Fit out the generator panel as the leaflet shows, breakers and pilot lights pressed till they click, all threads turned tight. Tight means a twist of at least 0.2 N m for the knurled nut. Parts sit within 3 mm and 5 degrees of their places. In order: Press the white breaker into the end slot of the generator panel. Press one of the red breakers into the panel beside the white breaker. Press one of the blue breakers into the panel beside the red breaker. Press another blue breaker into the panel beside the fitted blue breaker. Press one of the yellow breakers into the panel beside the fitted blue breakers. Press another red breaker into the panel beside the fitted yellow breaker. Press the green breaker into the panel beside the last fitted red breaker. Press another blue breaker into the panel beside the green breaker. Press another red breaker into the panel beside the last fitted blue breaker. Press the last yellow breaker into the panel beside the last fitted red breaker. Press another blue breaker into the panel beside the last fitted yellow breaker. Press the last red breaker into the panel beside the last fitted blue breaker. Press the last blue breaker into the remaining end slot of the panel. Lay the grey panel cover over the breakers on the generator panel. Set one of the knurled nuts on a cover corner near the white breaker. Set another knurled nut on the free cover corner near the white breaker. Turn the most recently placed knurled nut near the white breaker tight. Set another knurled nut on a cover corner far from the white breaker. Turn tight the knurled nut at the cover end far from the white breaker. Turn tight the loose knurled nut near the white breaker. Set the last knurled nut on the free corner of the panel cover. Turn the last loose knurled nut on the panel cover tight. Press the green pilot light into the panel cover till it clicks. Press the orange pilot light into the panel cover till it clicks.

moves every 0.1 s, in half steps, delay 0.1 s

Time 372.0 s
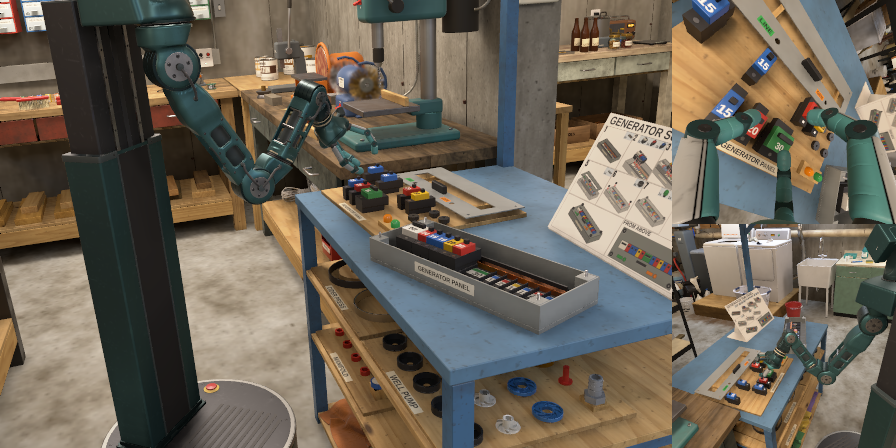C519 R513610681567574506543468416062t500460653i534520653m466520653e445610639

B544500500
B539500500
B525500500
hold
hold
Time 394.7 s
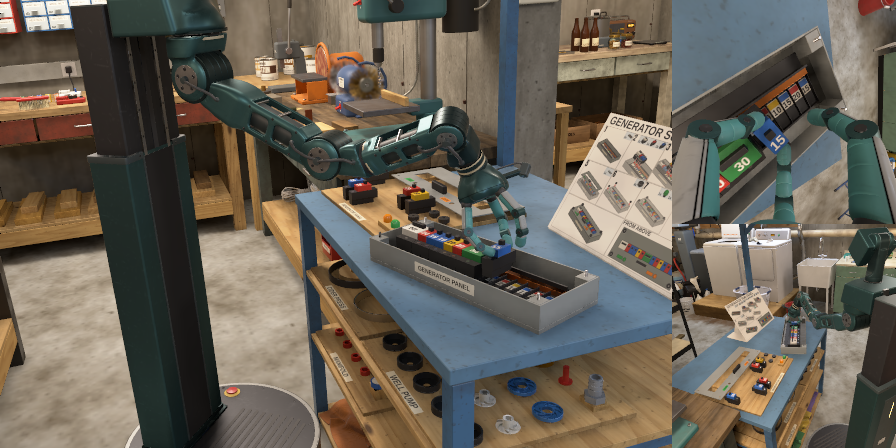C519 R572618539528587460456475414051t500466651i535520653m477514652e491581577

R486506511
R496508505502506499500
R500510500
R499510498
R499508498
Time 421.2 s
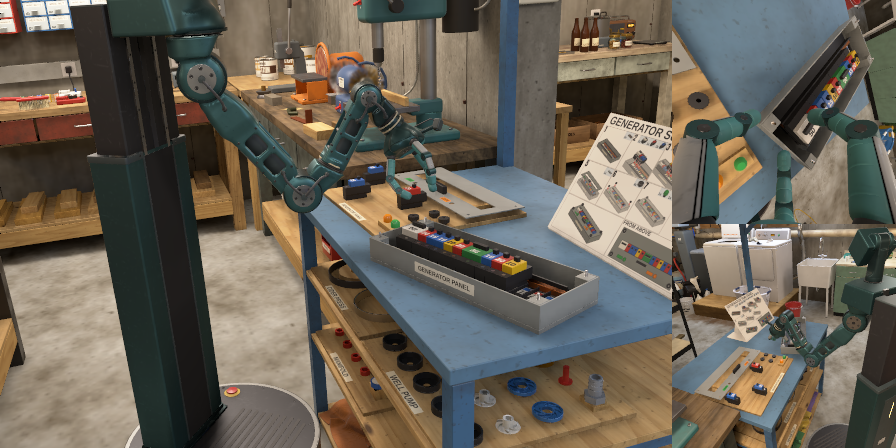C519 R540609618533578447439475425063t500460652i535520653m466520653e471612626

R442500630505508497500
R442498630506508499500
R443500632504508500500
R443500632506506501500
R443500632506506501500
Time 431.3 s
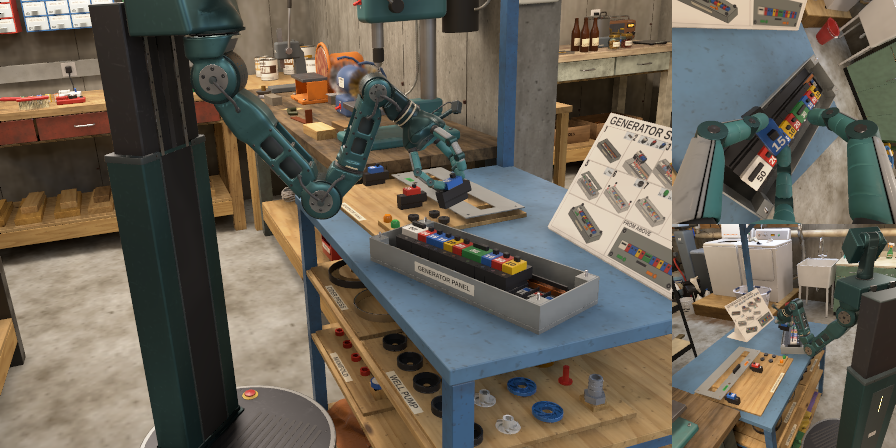C519 R559596579546571447443478421051t500470652i535520653m473516653e488608600

R560498371498494511500
R559498369499494513500
R557498370501494512500
R558498372503494510500
R558502375503494510500
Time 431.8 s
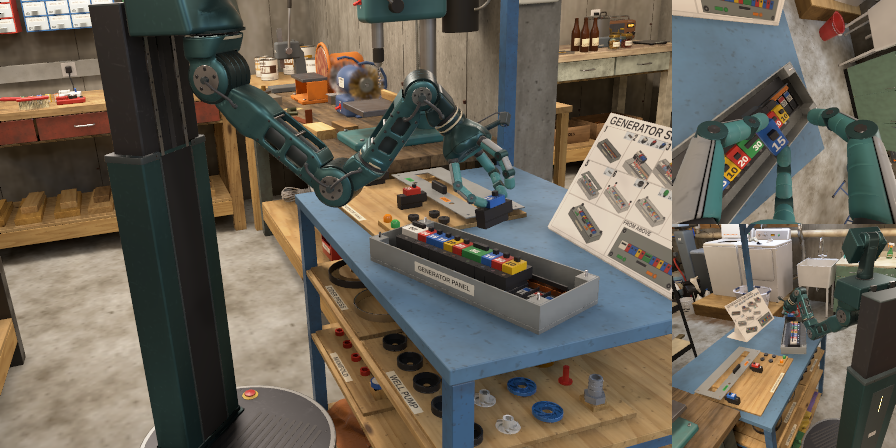C519 R574596545541576449449472418051t500470652i535520653m473516653e497592580

R553520385503494510500
R546544400504496509500
R530570439503498508500
R511584477502500506500
R502578503
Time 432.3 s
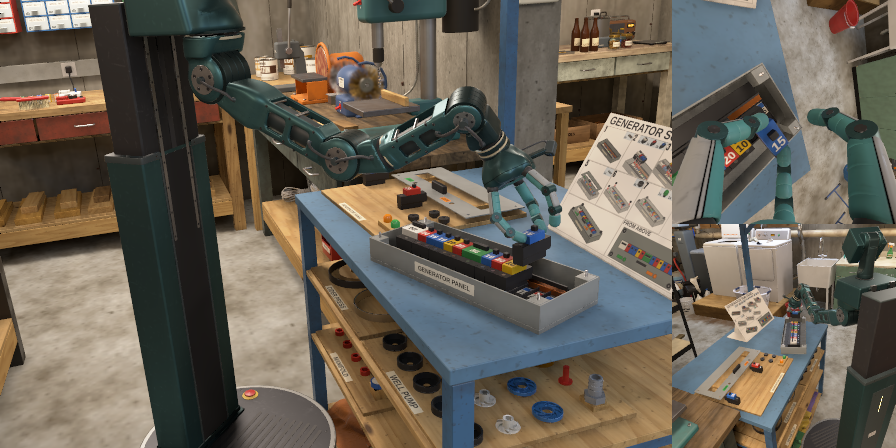C519 R583609524535581453454471416051t500470652i535520653m473516653e501579568

R502556506
R501528504
R498510501
hold
hold
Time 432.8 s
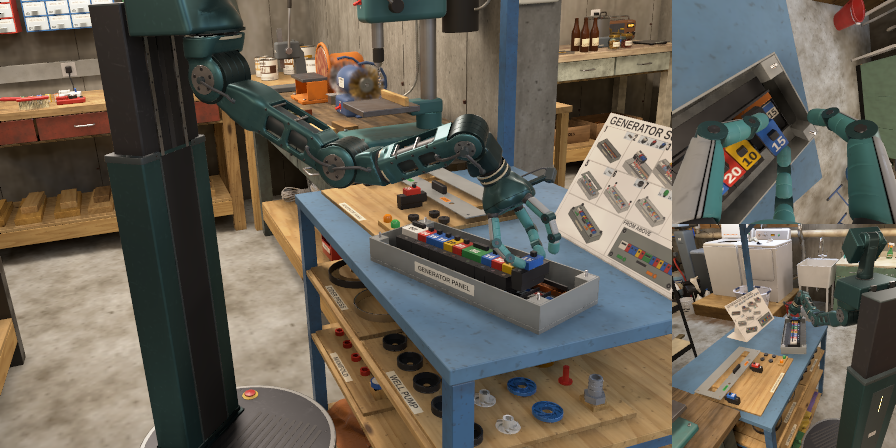C519 R583617524535581453454471416051t500470652i535520653m473516653e500582569

R495506511500498503500
R492512520500496503500
R493518517500498503500
R496520508
R498522501
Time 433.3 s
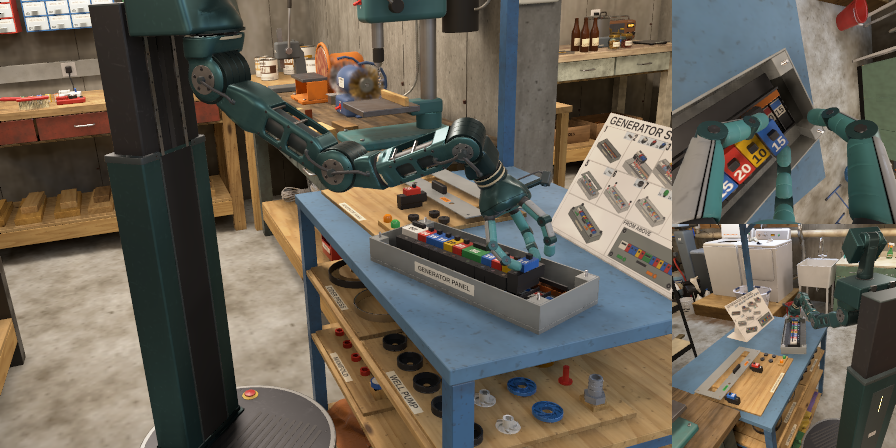C519 R582621527534581453456469416051t500470652i535520653m473516653e499585571

R500522500
R500524500
R498530501t500501500m502499499
R498536501t500501501m504498499
R498538501m506497499
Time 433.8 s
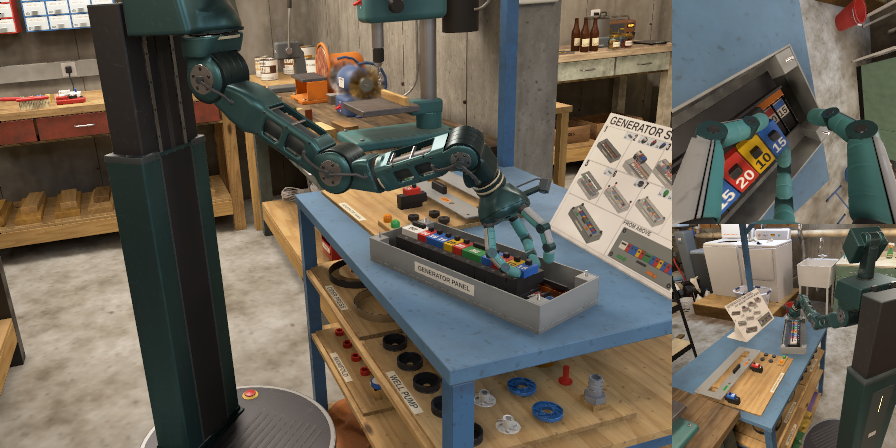C519 R582623527536580452455469416051t500470652i535520653m472516652e498586572

R500526500t500502501m508495499
R500514500t500502501m510494499
R500504500m513493498
R500498500
R500496500
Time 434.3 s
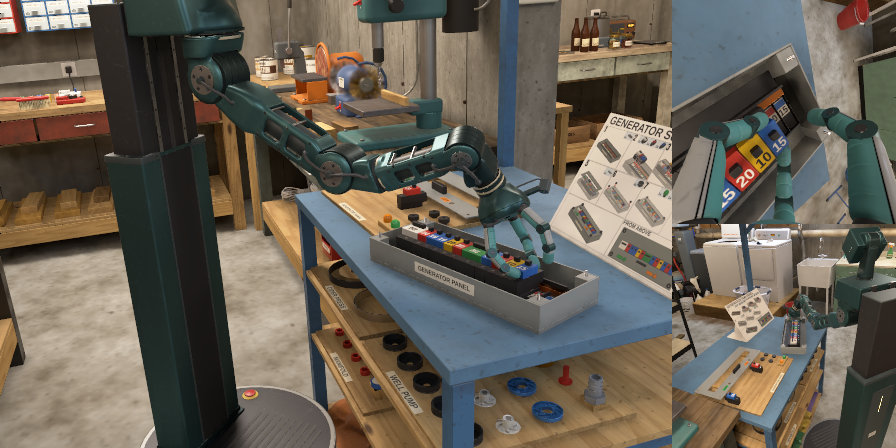C519 R582623527534581453456470416052t500469654i535520653m473516654e498586571

Rt500503498m504498497
Rt500504496m503498497
Rt500506495m502499497
hold
Rt500501500m502499500
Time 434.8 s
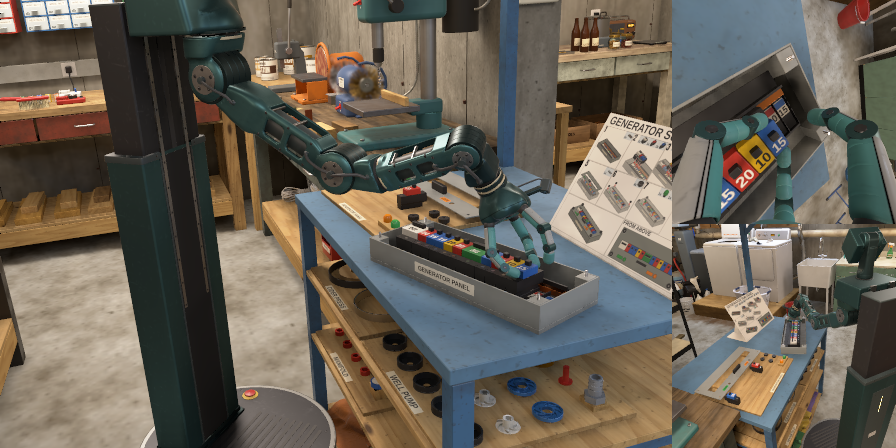C519 R582623527534581453456470416053t500470651i535520653m471517653e499585571

Rt500498502m501500501
Rt500498502i501501500m500500501
Rt500498501i502501500m499501500
Rt500497500i503502500m498501500
R500498500t500493500i505503500m495503500
R500474500t500493500i504502500m495503499
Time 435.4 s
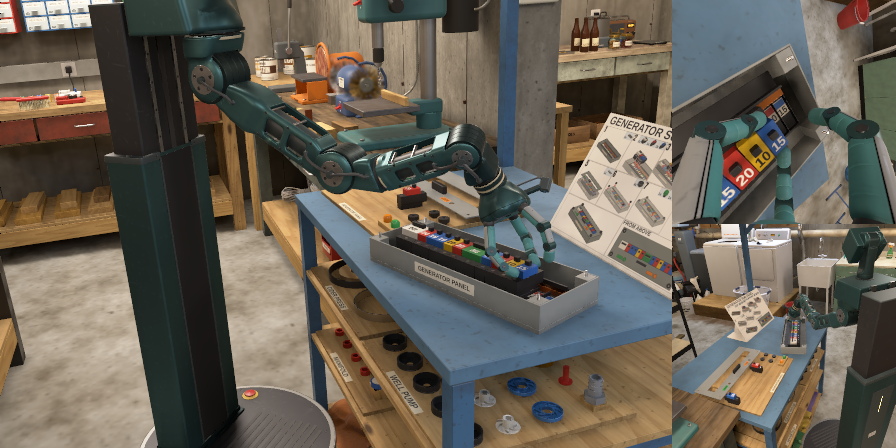C519 R582622527534581453456470416059t500466653i537521653m469518654e499585571

R497450510t500496500i501500500m497502499
R488440548500502500500i498499500
R476450594500504500500i497498500
R467470625500506500500i496498500m501500500
R462490636500508500500i496498500
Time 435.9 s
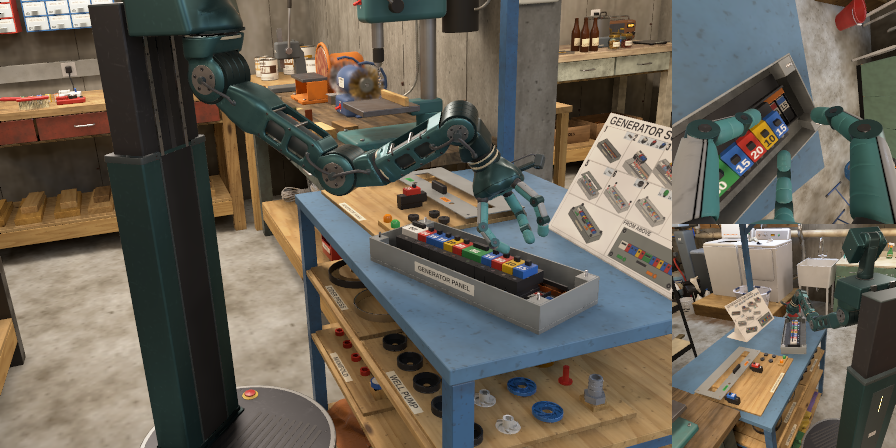C519 R578611539534581452454470416065t500460653i537522653m465520653e498592580

R460500640501508502500
R461502641501510502500
R463500640501510502500
R463500640500510500500
R463500640500512500500
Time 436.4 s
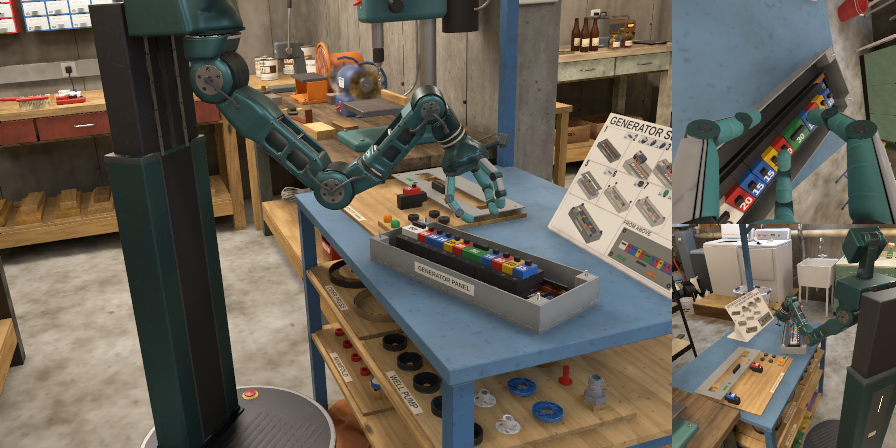C519 R568610575530581450448470420063t500460653i534520653m466520653e493603600

R462500638500512500500
R462500638501510502500
R462500638501510502500
R463498637500510500500
R463498637500510500500
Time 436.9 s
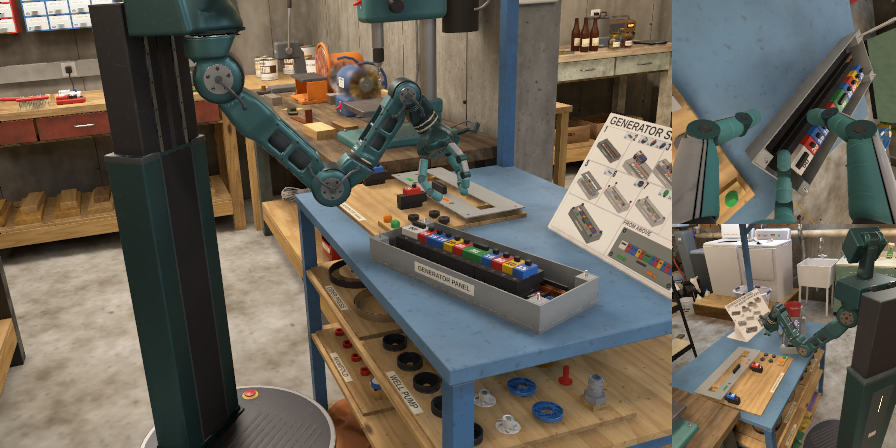C519 R558610612526581447440471425063t500460653i534520653m466520653e489606622

R463498637500510500500
R462498638500510500500
R462500636500508500500
R462502633500508500500
R468506619
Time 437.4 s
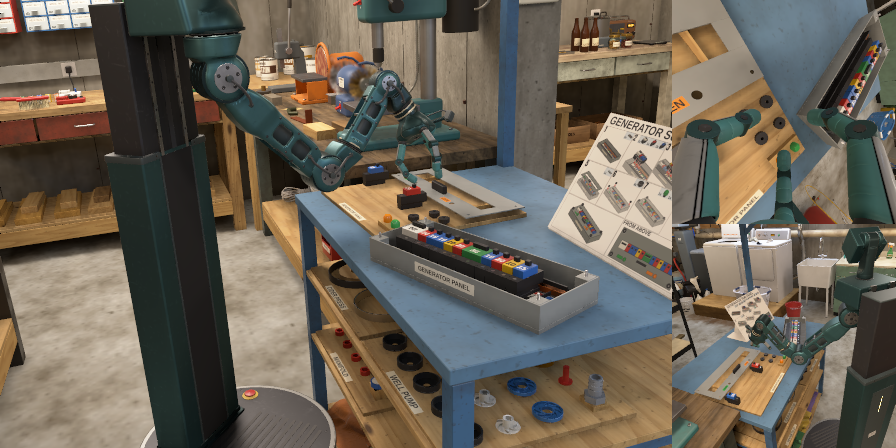C519 R548609647521581445434470431063t500460653i534520653m466520653e484602643

R474514597502504499500
R482524564
R490528534
R497520512
hold
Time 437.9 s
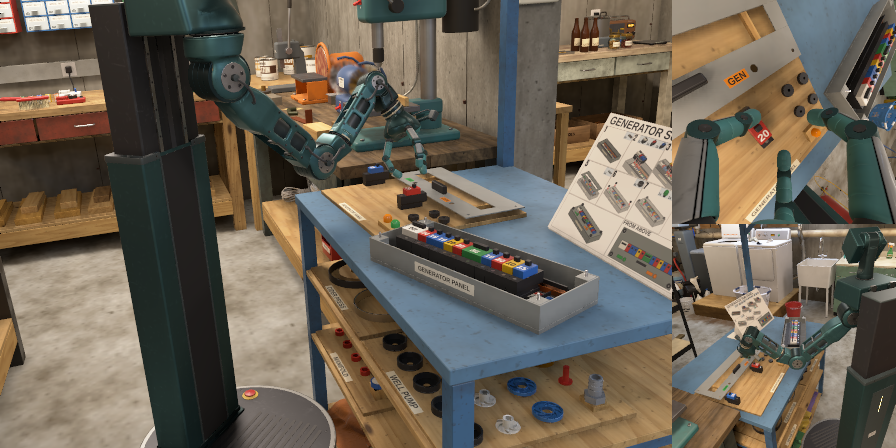C519 R543614666520581445432471433063t500460653i534520653m466520653e480601650

hold
hold
R500510497
R500524497498500501500
R500536497
